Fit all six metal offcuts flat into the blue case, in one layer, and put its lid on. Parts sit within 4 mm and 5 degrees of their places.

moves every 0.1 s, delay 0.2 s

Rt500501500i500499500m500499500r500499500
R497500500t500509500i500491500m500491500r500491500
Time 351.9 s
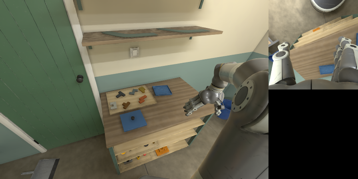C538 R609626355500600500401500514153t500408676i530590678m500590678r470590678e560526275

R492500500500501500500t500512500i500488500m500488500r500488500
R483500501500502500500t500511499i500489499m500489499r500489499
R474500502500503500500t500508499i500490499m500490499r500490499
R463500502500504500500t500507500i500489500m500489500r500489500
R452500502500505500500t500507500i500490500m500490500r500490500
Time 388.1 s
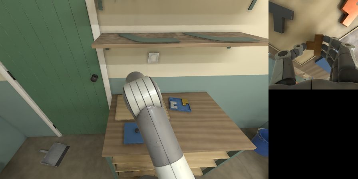C538 R506662395500600500574500433049t500466675i530538678m500538678r470538678e510549307

R562490508499492499500
R563493508499492499500
R564495507499491498500
R563496507499491498500
R563497508499492498500
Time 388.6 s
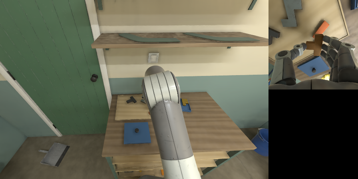C538 R539656400503600498584497445049t500466675i530538678m500538678r470538678e523547311

R563499508499492498500
R563500507499491498500
R563501507500491498500
R563503508500492498500
R562505507500492498500
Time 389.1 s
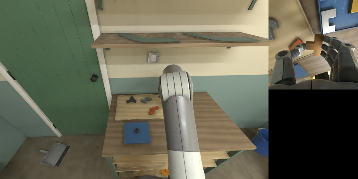C538 R574655404506600497592493461049t500466675i530538678m500538678r470538678e538551319

R560508507500492498500
R557509506500492498500
R548512505500493498500
R536514504501495498500
R520513503
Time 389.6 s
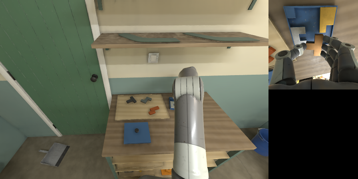C538 R608659408509600497597491476049t500466675i530538678m500538678r470538678e555561328

R509509502501499499500
R502504501
hold
hold
hold
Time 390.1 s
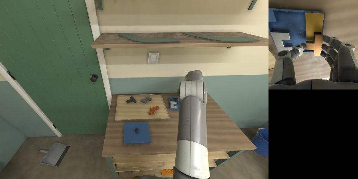C539 R619666409510599498598489481049t500466675i530538678m500538678r470538678e562567331

hold
R500499500
R500501500
R500503500
R500503500
R500502500
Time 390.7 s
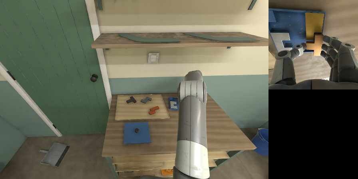C538 R619666409511599498598489481049t500466675i530538678m500538678r470538678e562567331

R499502500
R499503500
R500503500
R500503499
R501503499
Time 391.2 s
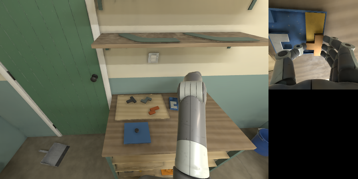C538 R619669409511599498598489481049t500466675i530538678m500538678r470538678e562568331

hold
R501500501
hold
hold
hold
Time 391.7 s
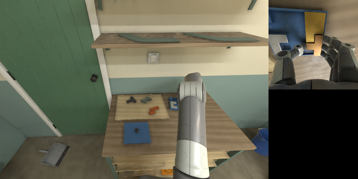C538 R619670409511599498598489481049t500466675i530538678m500538678r470538678e562569332

R500500500t500512497i500492499m500492499r500492499
Rt500501500i500499500m500499500r500499500
Rt500499500i500502500m500502500r500502500
Rt500498500i500503500m500503500r500503500
Rt500498500i500504500m500504500r500504500
Ri500502500m500502500
Rt500498500r500501500
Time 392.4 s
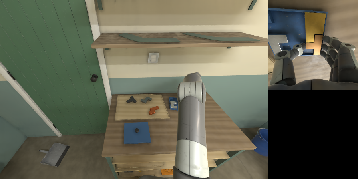C538 R619670410511599498598489481053t500463675i530539678m500539678r470539678e562569332

Ri500499500
Rt500497500r500499500
Rt500497500
hold
Rt500497501m500499500
hold
R500497500
R500492500
R497484499500497500500
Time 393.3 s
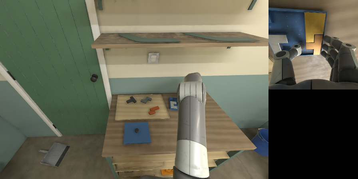C538 R619670410511599498598489481060t500458676i530540678m500541678r470541678e562569332

R492475499499492500500
R481472498499483501500t500509500i500492500m500491500r500491500
R467476497500472501500t500503500i500498500m500498500r500498500
R457483496500464502500t500512498i500494499m500494499r500494499
R454487495499461502500t500506500i500495500m500494500r500494500
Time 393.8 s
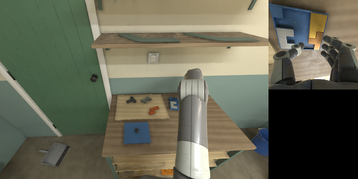C538 R615661409510599499599489495058t500458676i530539678m500539678r470540678e560563328

R454492495498459502500t500505500m500495500r500495500
R453495496498459502500i500496500m500496500r500495500
R452497496498459502500t500509498i500496499m500496499r500496499
R452498496498459502500t500501500i500498500m500499500r500498500
R453500496498459502500
